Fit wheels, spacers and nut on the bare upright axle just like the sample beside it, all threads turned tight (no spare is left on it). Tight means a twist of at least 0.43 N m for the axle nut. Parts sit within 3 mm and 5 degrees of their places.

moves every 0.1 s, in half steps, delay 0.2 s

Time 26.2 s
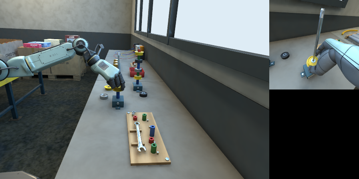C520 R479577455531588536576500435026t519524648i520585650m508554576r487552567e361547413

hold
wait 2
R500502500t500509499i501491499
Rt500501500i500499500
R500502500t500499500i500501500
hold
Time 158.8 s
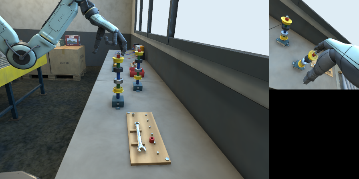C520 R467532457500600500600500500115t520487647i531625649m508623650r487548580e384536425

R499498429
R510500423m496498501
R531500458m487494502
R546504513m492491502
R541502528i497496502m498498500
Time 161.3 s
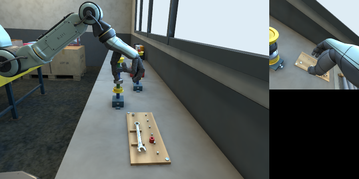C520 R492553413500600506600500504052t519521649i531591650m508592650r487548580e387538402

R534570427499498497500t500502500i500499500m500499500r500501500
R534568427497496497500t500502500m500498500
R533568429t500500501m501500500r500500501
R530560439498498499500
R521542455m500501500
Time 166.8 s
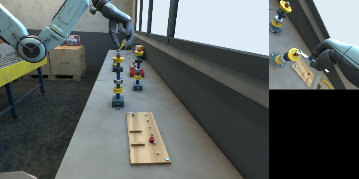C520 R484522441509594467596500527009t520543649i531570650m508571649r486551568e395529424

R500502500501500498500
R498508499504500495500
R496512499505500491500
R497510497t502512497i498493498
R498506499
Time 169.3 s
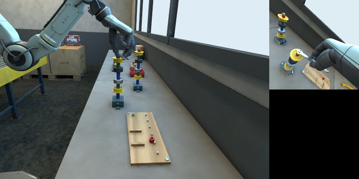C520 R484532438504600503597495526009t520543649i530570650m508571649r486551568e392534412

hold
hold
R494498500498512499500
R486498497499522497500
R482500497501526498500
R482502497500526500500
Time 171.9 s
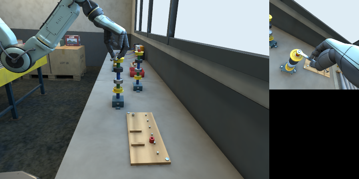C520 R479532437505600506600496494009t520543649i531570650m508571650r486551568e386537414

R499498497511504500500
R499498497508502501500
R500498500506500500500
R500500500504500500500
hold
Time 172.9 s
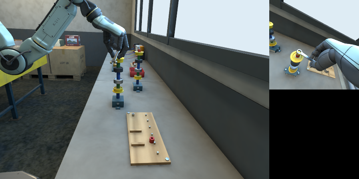C520 R478532437505598518600496493009t520542649i531570650m508570650r486551568e385538411

R532538422
R536558422496496500500
R538568429494494500500
R536574434494494500500
R537574435492494499500t500512496
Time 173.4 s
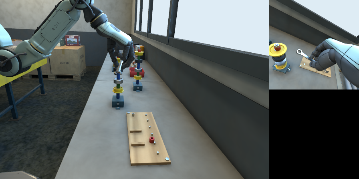C520 R486541417500599516600500496009t520542649i531570650m508570650r486551568e387537403

R537576435492494499500
R537576437493494497500
R537576437491494496500
R536576439490494498500
R535578441490494498500
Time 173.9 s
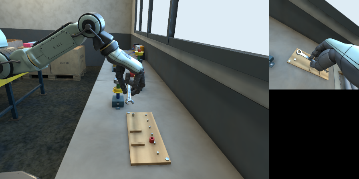C520 R496562399499600510600501502009t519542649i531570650m508571650r486551568e387538396

R535580443491496496500
R528584449491498496500
R521584461493500497500
R512570479494500498500
R505548493
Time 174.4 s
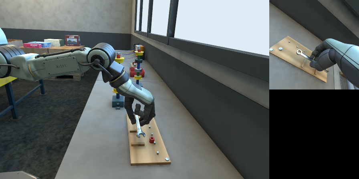C520 R505585383499600502600501507009t519542649i530570650m508571650r486551568e391535391

R503524499
hold
hold
hold
R499502502t501509498i499495499m500496498
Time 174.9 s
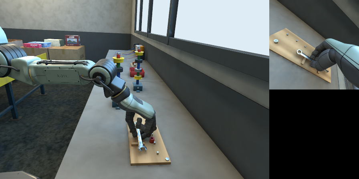C520 R506594381500600500600500507009t519542649i530570650m508571650r486551568e392534390

R499504502t500503499i500498499m500498499
Rt500499500i500501500m500501500
R500498500
R500492500i500501500m500501500
R500482500t500499500i500501500m500501500
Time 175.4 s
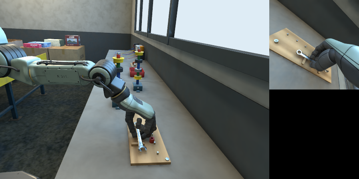C520 R506594381500600500600500507012t519540649i531570650m508572650r486551568e392534390

R500468500t500497500i500503500m500503500
R500456500t500494500i500507500m500506500r500499503
R500448500t500491500i500509500m500509500r501498507
R500448500t500490500i500511500m500510500r501497508
R500456500t500490500i500510500m500511500r500499506
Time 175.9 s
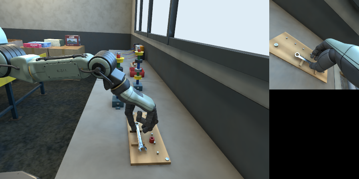C520 R506586381500600500600500506021t519536649i531576650m508577650r486550570e391534390

R500466500i500507500m500506500r500500505
R500480500m500503500r500500503
hold
Rr500500501
hold
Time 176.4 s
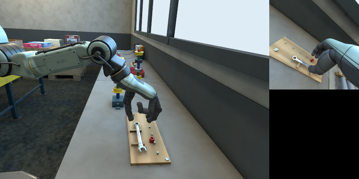C520 R506577381500600500600500507044t519525649i531588650m508588650r487548579e392534390

hold
hold
hold
hold
hold
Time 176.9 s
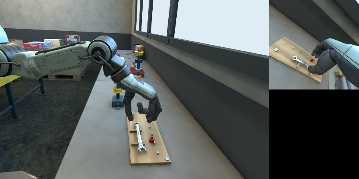C520 R506577381500600500600500507045t519525649i531588650m508588650r487549580e393533390

hold
hold
hold
hold
hold
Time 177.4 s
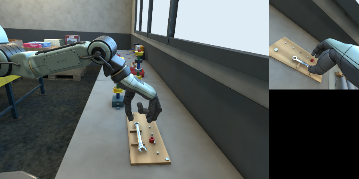C520 R506577381500600500600500507045t519525649i531588650m508588650r487549580e393533390

done
